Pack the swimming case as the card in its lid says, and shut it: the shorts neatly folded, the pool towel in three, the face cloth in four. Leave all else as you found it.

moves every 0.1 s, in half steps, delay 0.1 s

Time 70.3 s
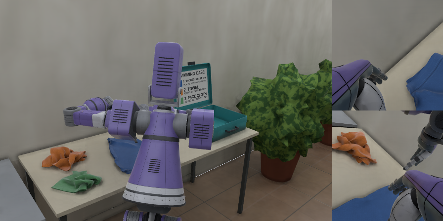C519 R452682657500600500419500559096t515488623i521606624m504607626r487607622e547641645 L410682703500600499548500412096t515512623i521395624m504394625r487393622e384633615

hold
R500500500
hold
L500500500
hold
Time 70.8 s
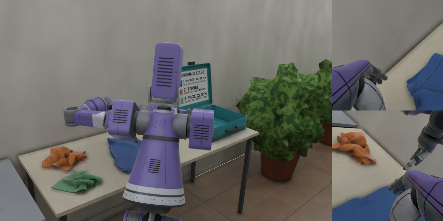C519 R452682657500600500419500559096t515488623i521606624m504607626r487607622e547641645 L410682703500600499548500412096t515512623i521395624m504394625r487393622e384633615

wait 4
B500499502
B502497508
B504494518
B506490530
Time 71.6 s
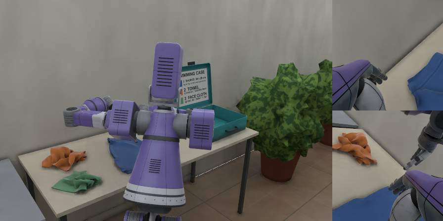C519 R451682656500600500418500558096t515488623i521606624m504607626r487607622e547641646 L408682701500600500550500413096t515512623i521395624m504394625r487393622e384633614

B507487540
B509484549
B511481557
B512478564
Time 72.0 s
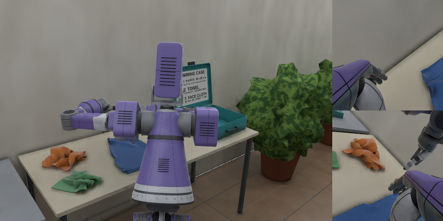C519 R446682651500600500412500547096t515488623i521606624m504607626r487607622e543641653 L397682691500600500560500420096t515512623i521395624m504394625r487393622e384633603

B514477571
B515476575
B516475578
B516474580
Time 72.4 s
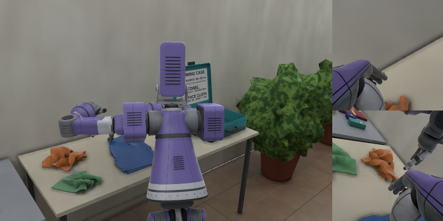C519 R439682642500600500404500527096t515488623i521606624m504607626r487607622e533641664 L383682671500600500576500435096t515512623i521395624m504394625r487393622e389633582

B516474581
B515474578
B514476573
B514477571
